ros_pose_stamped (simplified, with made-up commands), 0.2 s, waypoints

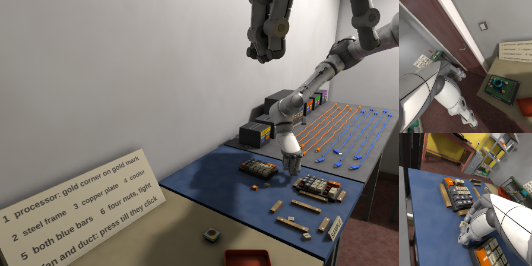R 286 -475 17, -1 -1 -100, 29 96 -1, 3, tips 17 37 122, 18 65 124, 7 47 76, -10 44 67. L 673 47 521, 0 0 -100, -100 0 0, 104, tips 9 10 133, 25 -112 135, 6 -113 135, -11 -113 131. Base. Camera 874 288 542, -28 -89 -36, -95 32 -4
right_pose: {position: {x: 0.2856, y: -0.4747, z: 0.0169}, orientation: {x: -0.147, y: -0.989, z: 0.004, w: 0.002}}
right_gripper: {position: 0.0028}
right_thumb: {thumb_x: 0.0174, thumb_y: 0.0371, thumb_z: 0.1225}
right_index: {index_x: 0.0184, index_y: 0.0647, index_z: 0.1240}
right_middle: {middle_x: 0.0070, middle_y: 0.0474, middle_z: 0.0757}
right_ring: {ring_x: -0.0104, ring_y: 0.0436, ring_z: 0.0673}
left_pose: {position: {x: 0.6729, y: 0.0467, z: 0.5209}, orientation: {x: -0.707, y: 0.707, z: 0.001, w: 0.000}}
left_gripper: {position: 0.1037}
left_thumb: {thumb_x: 0.0088, thumb_y: 0.0099, thumb_z: 0.1331}
left_index: {index_x: 0.0249, index_y: -0.1125, index_z: 0.1348}
left_middle: {middle_x: 0.0065, middle_y: -0.1126, middle_z: 0.1353}
left_ring: {ring_x: -0.0114, ring_y: -0.1131, ring_z: 0.1313}
base: {forward: 0.0000, left: 0.0000, turn_left: 0.000}

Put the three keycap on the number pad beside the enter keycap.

right_pose: {position: {x: 0.2797, y: -0.4577, z: 0.0378}, orientation: {x: -0.095, y: -0.995, z: 0.004, w: 0.003}}
right_gripper: {position: 0.0004}
right_thumb: {thumb_x: 0.0174, thumb_y: 0.0411, thumb_z: 0.1214}
right_index: {index_x: 0.0185, index_y: 0.0607, index_z: 0.1230}
right_middle: {middle_x: 0.0070, middle_y: 0.0474, middle_z: 0.0734}
right_ring: {ring_x: -0.0104, ring_y: 0.0446, ring_z: 0.0651}
left_pose: {position: {x: 0.6729, y: 0.0471, z: 0.5209}, orientation: {x: -0.707, y: 0.707, z: 0.001, w: 0.000}}
base: {forward: 0.0000, left: -0.0001, turn_left: 0.000}
